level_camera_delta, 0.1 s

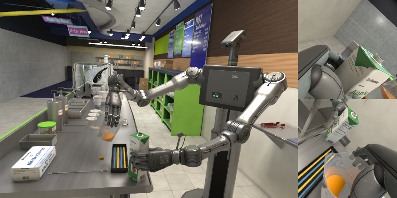R -192 342 1023, -21 98 1, 32 8 -94, 114, tips 18 -4 148, 25 134 142, 5 125 149, -14 123 145, -33 122 123. L -18 420 797, -69 24 68, 71 0 71, 61, tips 18 -17 148, 24 -95 149, 5 -96 149, -15 -96 145, -33 -106 130. Camera 559, 1 19 98, 100 -6 0

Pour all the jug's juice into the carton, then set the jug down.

R515485444497482510487t497517501i500478507m500481501r500500500l500500500 L500500500500500500486t501466493i500519497m501509498r501506499l500499500
